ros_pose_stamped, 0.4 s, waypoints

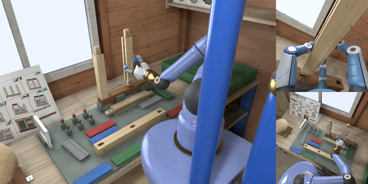R 638 -154 1000, 100 -3 0, -3 -100 -2, 45, tips 0 -27 147, 27 18 147, -27 19 148. Base. Camera -272 500 1519, 67 -52 -53, -63 -78 -3
pose: {position: {x: 0.6385, y: -0.1543, z: 0.9996}, orientation: {x: 0.707, y: -0.016, z: 0.707, w: 0.005}}
gripper: {position: 0.0452}
thumb: {thumb_x: 0.0000, thumb_y: -0.0269, thumb_z: 0.1469}
index: {index_x: 0.0271, index_y: 0.0180, index_z: 0.1474}
middle: {middle_x: -0.0266, middle_y: 0.0187, middle_z: 0.1475}
base: {forward: 0.0000, left: 0.0000, turn_left: 0.000}

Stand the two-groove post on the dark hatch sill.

pose: {position: {x: 0.6384, y: -0.1535, z: 0.9778}, orientation: {x: 0.707, y: -0.016, z: 0.707, w: 0.005}}
gripper: {position: 0.0304}
thumb: {thumb_x: 0.0000, thumb_y: -0.0084, thumb_z: 0.1398}
index: {index_x: 0.0194, index_y: 0.0015, index_z: 0.1424}
middle: {middle_x: -0.0186, middle_y: 0.0022, middle_z: 0.1426}
base: {forward: 0.0001, left: 0.0000, turn_left: 0.000}
